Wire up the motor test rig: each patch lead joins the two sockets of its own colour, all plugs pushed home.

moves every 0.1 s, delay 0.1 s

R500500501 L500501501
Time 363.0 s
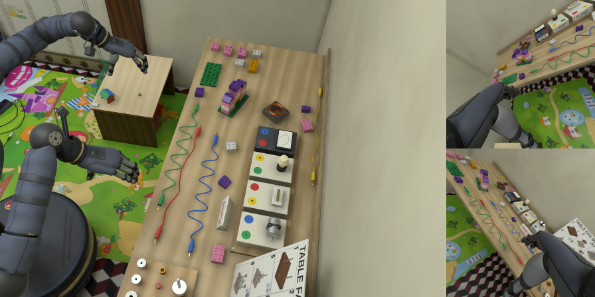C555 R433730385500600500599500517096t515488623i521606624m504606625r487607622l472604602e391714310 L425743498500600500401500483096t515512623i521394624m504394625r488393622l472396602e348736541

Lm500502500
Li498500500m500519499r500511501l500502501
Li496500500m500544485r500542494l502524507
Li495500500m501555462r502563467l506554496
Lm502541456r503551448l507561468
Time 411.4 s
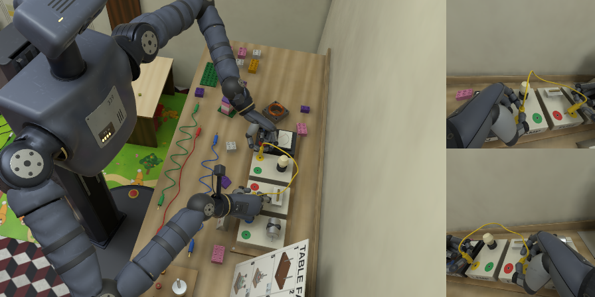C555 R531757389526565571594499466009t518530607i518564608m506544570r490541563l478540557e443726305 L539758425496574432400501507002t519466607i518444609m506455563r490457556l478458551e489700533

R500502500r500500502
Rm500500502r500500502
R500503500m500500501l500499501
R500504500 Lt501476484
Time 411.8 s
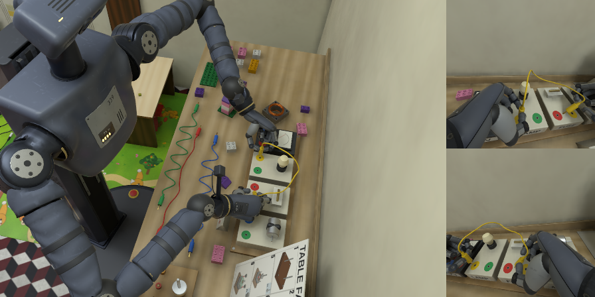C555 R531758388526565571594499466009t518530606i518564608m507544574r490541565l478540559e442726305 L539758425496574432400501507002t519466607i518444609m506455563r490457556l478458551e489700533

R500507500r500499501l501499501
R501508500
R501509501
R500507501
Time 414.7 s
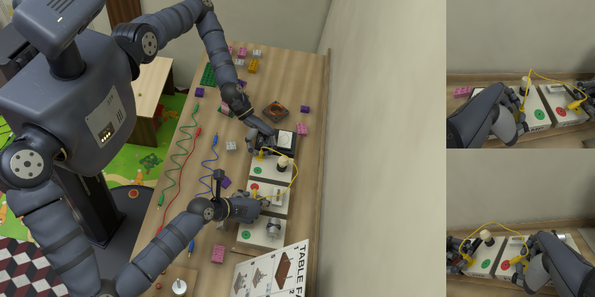C555 R530761388527565571594499466009t518530606i518564608m507544575r490540566l479539560e441728306 L539763425498574433400504507002t518466607i519444609m506455563r490457556l478458551e488704532

L500503501t499484491i503517488
Lt500494497i501506496
Lt500501500i500499500
Lt500502500i499498500
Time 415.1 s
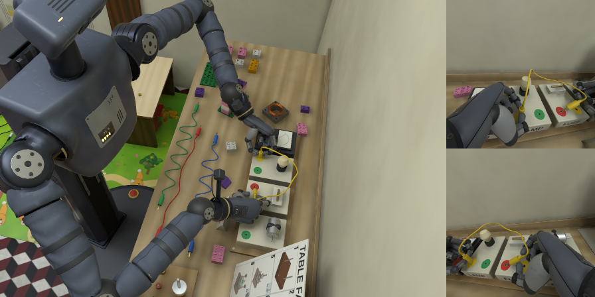C555 R531761388526565571594499466009t518530606i518564608m507544575r490540566l479539560e441728306 L539763425498574433400503507002t518467607i519443608m506455563r490457556l478458551e488704532

Lt500504500i499497500
Lt500505501i499496500
Lt500504500i500494500m500501505r500502503l501501504
Lt500500499i500496499m500502507r500501503l500501503
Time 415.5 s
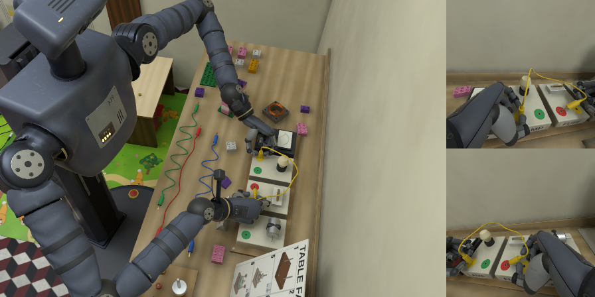C555 R531761388526565571594499466009t518530606i518564608m507544575r490540566l479539560e441728305 L539764425498574433400503507010t518472608i518438609m506456564r490457557l478459551e488704532

L500500501t500498499m500501509r500502507l501502506
L500496501m500500506r500500504l500501502
L500493501m500499504r500500504l500500502
L500491501i500501500r500500502l500500502
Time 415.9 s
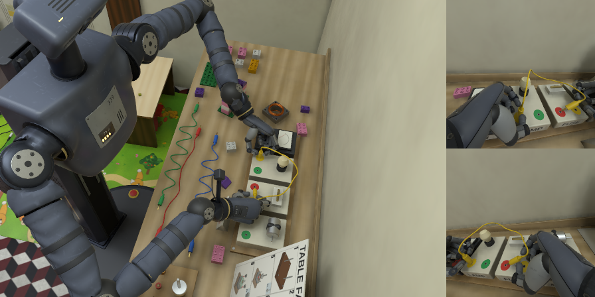C555 R531761388526565571594499466009t518530606i518564608m507544575r490540566l479539560e441728305 L539762425498574433400503507009t518470607i518436608m506457573r490459563l478460556e489703533

L500492500r500500502
L500495500m500500501r500500502
Ll501500502
Lr500501501
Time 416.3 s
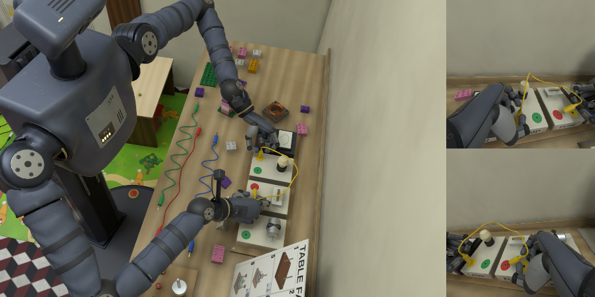C555 R531761388526565571594499466009t518530606i518564608m507544575r490540566l479539560e441728305 L538759424498574433400503507008t518470607i518437608m506457574r490459565l478460558e489702533

Lt499496500i500504500r500501501
Lt499495500i500505500
Li500505500
Lt500497500i500504500
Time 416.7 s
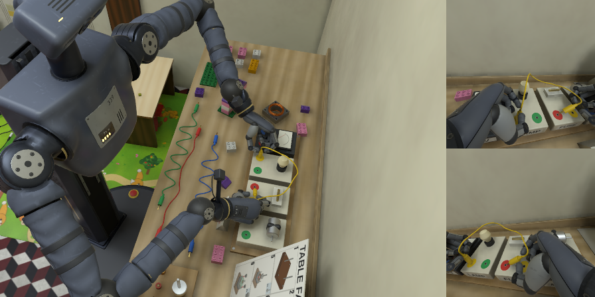C555 R531761388526565571594499466009t518530606i518564608m507544575r490540566l479539560e441728305 L538759424498574433400503507002t517466607i518441608m506457574r490460566l479460559e489702533

Lt500501500i500501500l500501500
Lt500501499i500502499m500500499r500500499
Lt501498498i501504498m500500497r500500497l500500498
Lt501496498i501505498l501500497
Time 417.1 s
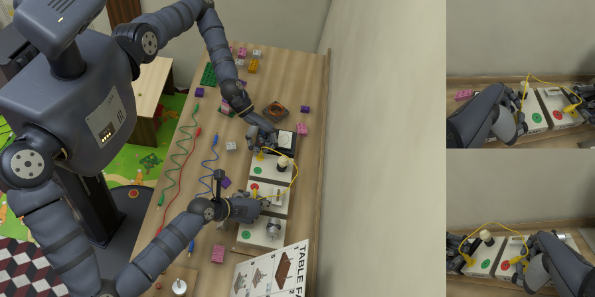C555 R531761388526565571594499466009t518530606i518564608m507544575r490540566l479539560e441728305 L538759424498574433400503507000t517465606i519444607m506457573r490460565l478461559e489702533

Lt500498501i500500501m500500501r500500501l501500501
Lt500499500i500501500l500500502
Lt500496498i500504498m500500499r500499500l500499500
Lt500493496i501507496m500500497r500500497l501500497
Lt500494497i501506497r500500497l501500497
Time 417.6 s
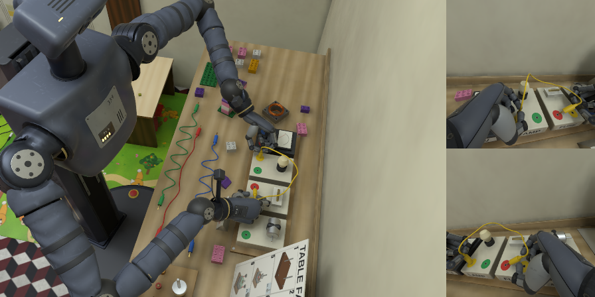C555 R531761388526565571594499466009t518530606i518564608m507544575r490540566l479539560e441728305 L538759424498574433400503507000t518464606i519445607m506457572r490459565l479460558e489702533

Lm500500497r500500497l501500498
Lt501494497m500500497r500500497l500500498
Lm500500497l500500498
Lm500500497r500500497l500500498
Lt500495498m500500497l500499498
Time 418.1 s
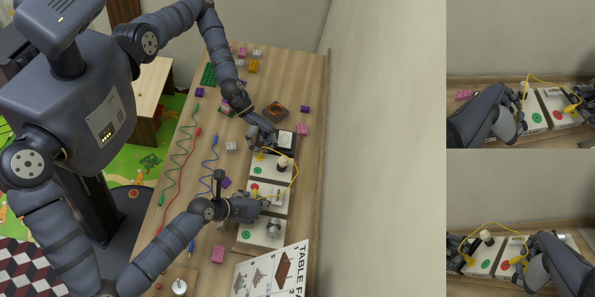C555 R531761388526565571594499466009t518530606i518564608m507544575r490540566l479539560e441728305 L538759424498574433400503507000t518464606i519445608m507457567r490460560l479461554e489702533

L501502502i501505498m500500497r500499497l500499498
L501503503l500499498
L501506503m500499498
L500509503t500496498r500499499l500499499
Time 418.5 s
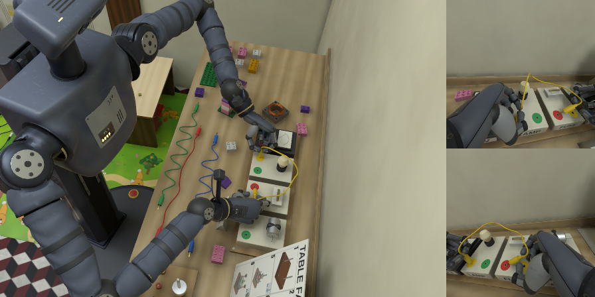C555 R531761388526565571594499466009t518530606i518564608m507544575r490540566l479539560e441728305 L539759425498574433400504507000t518464606i519445608m507456564r490459557l478459552e489702533

L500512502500500501500t500497499i500503499m500499500r499498500
L501515503m500500501l500500501
L501517503501499502500t500496499i501504498
L500517504i501505498l501500500
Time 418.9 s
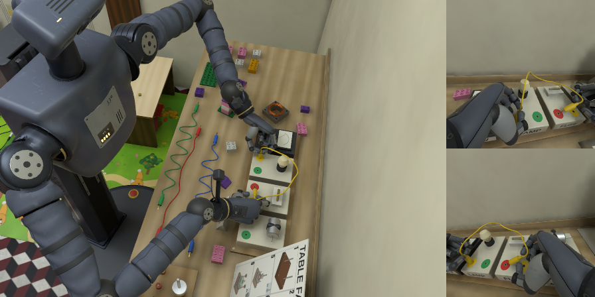C555 R530761388527565571594499466009t518530606i518564608m507544575r490540566l479539560e441728306 L539761424498573432400504508000t519463605i519445607m507456564r490457557l478459552e489703533

L500517504t499494498i501506497m500499500r500500499
Lt499493498i501507498m500499499l500499499
Li501507498
hold
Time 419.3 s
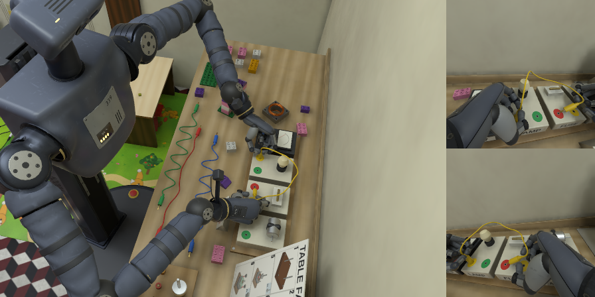C555 R530761388527565571594498466009t518530606i518564608m507544575r490540566l479539560e441728306 L539761424498574432400504507000t520463604i520445606m507455563r490457557l478458551e489703532

hold
L500509503500500501500
L500504501500500500500
L500503501t498497499i500503499m500501502r500500501l501501501
Lt498504501i499495500m500500506r500501504l501501503
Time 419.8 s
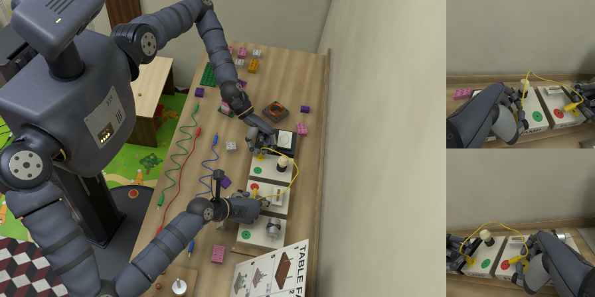C555 R531761388526565571594499466009t518530606i518564608m507544575r490540566l479539560e442728306 L538761424498574433400504507000t519463605i520446607m507455563r490457557l478458551e488703533

Lt498508502i498489501m500502508r500502508l501502504
Lt498510503i498488501m500501508l501502507
Lt497510503i498492501
Lt499504500i499498500m500500503r500500502
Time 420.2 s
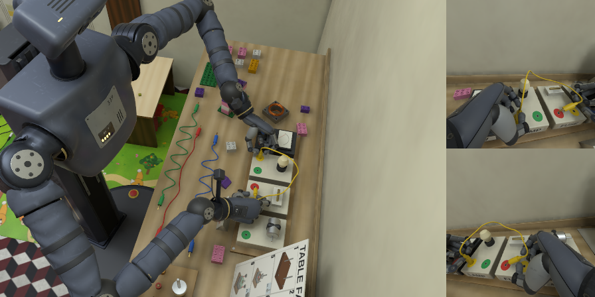C555 R531761388526565571594499466009t518530606i518564608m507544575r490540566l479539560e441728305 L538762424498574433400504507010t518471607i518435608m507457572r490459564l479461557e488703532

Lt500500499r500500502
R500502501 L500501502
R499503497 L501498507
R498503491 L502494514
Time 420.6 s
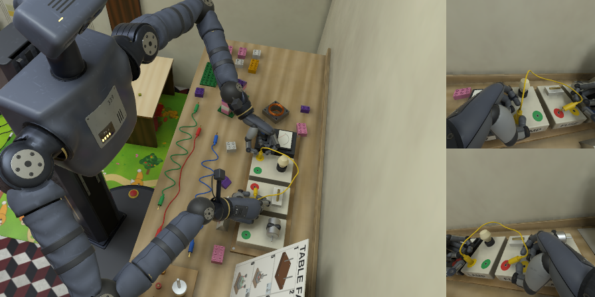C555 R531761388526565571594499466009t518530606i518564608m507544575r490540566l479539560e441728305 L538761425498574433400504507012t517472606i517434608m507457574r490459566l479461559e488702533

R494501485 L500484520501500500500
R490497480t500497501i500503500e479485478 L497475521504501500500
R483487478498500501500 L495470515510502499500
R477478480496500502500 L494471507515503499500
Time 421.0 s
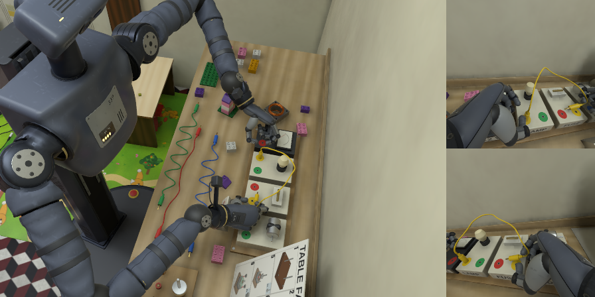C555 R528760380527566571594499466011t518529606i518565608m507544575r490540566l479539560e436723298 L538753432497577436400503508012t517472606i517434608m507457574r490459566l479461559e486689537

R474473481492499504500 L493475499517505499500
R472472481489498505500 L493478493517505499500
R470474481487498506500 L493481487517505499500
R468478481486498506500 L494483483517505499500
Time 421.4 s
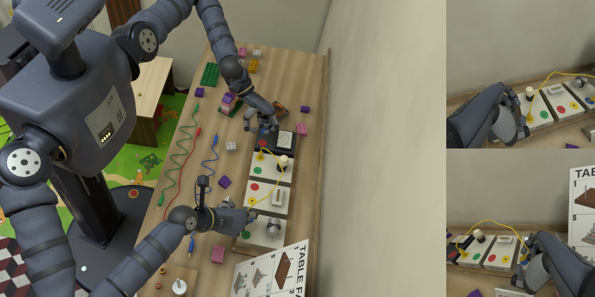C555 R518750372523573564594499467013t518527607i518567608m507544575r490540566l479539560e431713291 L535743431496589454401502514012t517472606i517434608m507457574r490459566l479461559e487690536

R467481480485498506500e472464481 L496486483514505498500
R466482479485498506500i499499499e469465483 L497489486510503498500
R465482479486498506500 L498495493506501499500
R466482480487498506500
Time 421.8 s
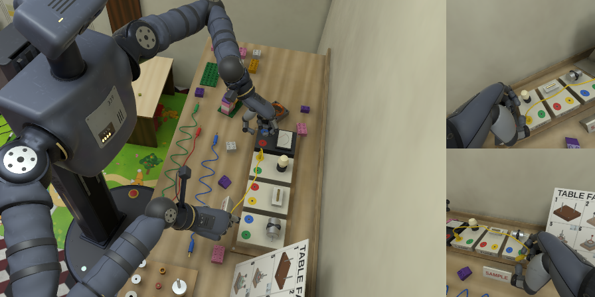C555 R502741360515588545595499469013t518527607i517567608m507544575r490540566l479539560e422697283 L533736424495596474402500520012t517472606i517434608m507457574r490459566l479461559e500703524

R472485484489498505500 L501502503
R480489489492499503500
R490495491
hold
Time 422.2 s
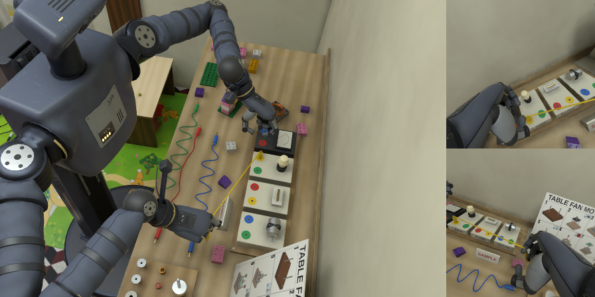C555 R491735355509594533596500473014t518527607i517569610m507544575r490540566l479539560e417691281 L534736425495597475402500520012t517472606i517434608m507457574r490459566l479461559e500703524

R496499490500502500500i500496497 L497500496500501500500
Ri500495496
hold
Ri499494496
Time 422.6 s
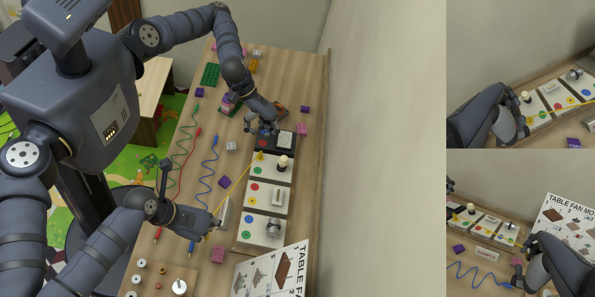C555 R491736354508594532596501473015t518527607i518569609m507544575r490540566l479539560e415691281 L534736424494597475402500521012t517472606i517434608m507457574r490459566l479461559e500704523

Ri499494495
Ri499493495
hold
hold
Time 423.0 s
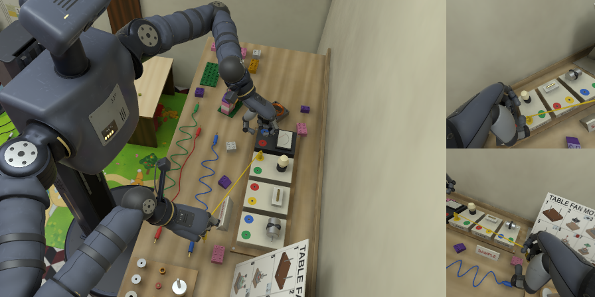C555 R491735355508594532596501474014t518527607i518569609m507544575r490540566l479539560e416691281 L534736425494597475402500521012t517472606i517434608m507457574r490459566l479461559e500704523

Ri500493495
hold
hold
hold
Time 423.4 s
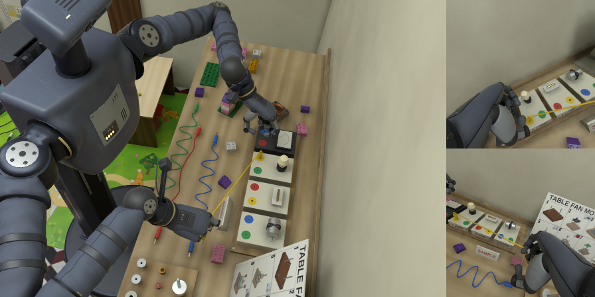C555 R491736355507594532596501474013t518527607i518567608m507544575r490540566l479539560e415691281 L534736425494597475402500521012t517472606i517434608m507457574r490459566l479461559e500704523

hold
hold
hold
hold
hold
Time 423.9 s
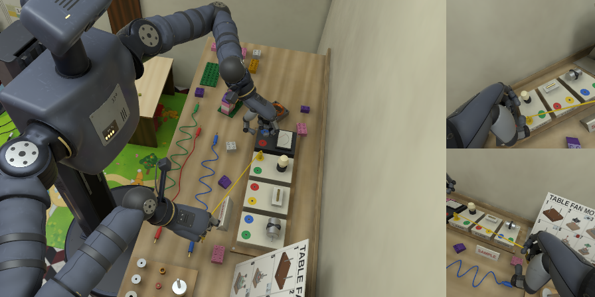C555 R491736355507594532596501474013t518527607i518567608m507544575r490540566l479539560e415691281 L534736425494597475402500521012t517472606i517434608m507457574r490459566l479461559e500704523

hold
hold
hold
Ri499494496
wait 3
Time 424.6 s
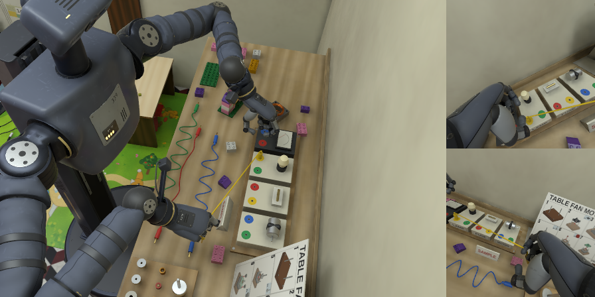C555 R491736355507594532596501474013t518527607i517566608m507544575r490540566l479539560e415691281 L534736425494597475402500521012t517472606i517434608m507457574r490459566l479461559e500704523

hold
hold
hold
hold
hold
Ri499495496
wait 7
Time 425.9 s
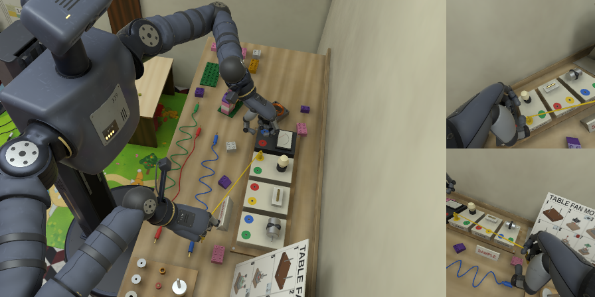C555 R491736355507594532596501474013t518527607i517566608m507544575r490540566l479539560e415691281 L534736425494597475402500521012t517472606i517434608m507457574r490459566l479461559e500704523

Ri499496496
hold
hold
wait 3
Ri499495496
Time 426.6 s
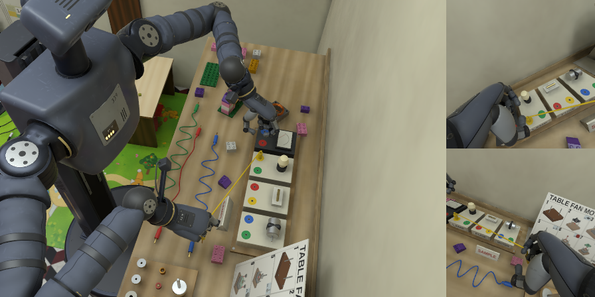C555 R491736355507594532597501474013t518527607i517567608m507544575r490540566l479539560e415691281 L534736425494597475402500521012t517472606i517434608m507457574r490459566l479461559e500704523

hold
hold
hold
hold
Ri500494496
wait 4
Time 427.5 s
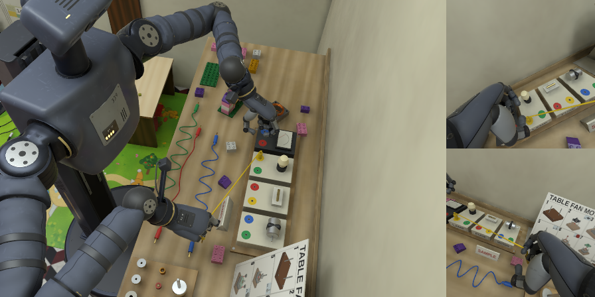C555 R491736355507594532597501474013t518527607i517566608m507544575r490540566l479539560e415691281 L534736425494597475402500521012t517472606i517434608m507457574r490459566l479461559e500704523

hold
Ri499495496
hold
hold
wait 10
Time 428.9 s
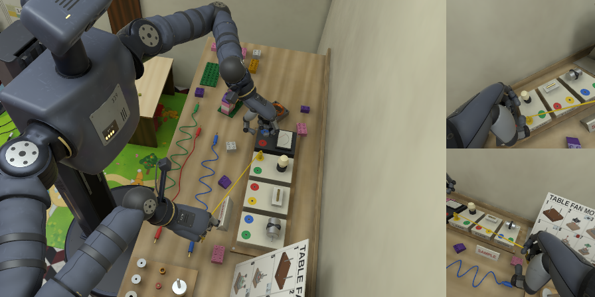C555 R491736355507594532596501474013t518527607i517566608m507544575r490540566l479539560e415691281 L534736425494597475402500521012t517472606i517434608m507457574r490459566l479461559e500704523

hold
Ri499495497
hold
hold
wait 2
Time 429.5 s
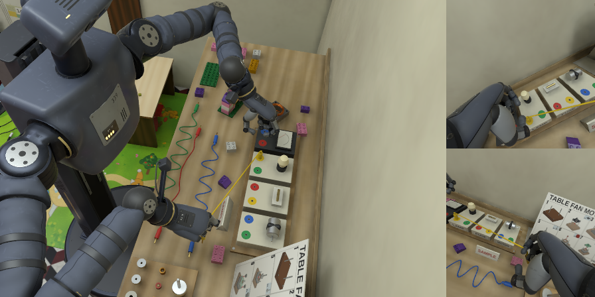C555 R491736355508594532596501474013t518527607i517567608m507544575r490540566l479539560e415691281 L534736425494597475402500521012t517472606i517434608m507457574r490459566l479461559e500704523

hold
Ri500495496
hold
R498498492
R501499495
R504500499
R510502507i499495496
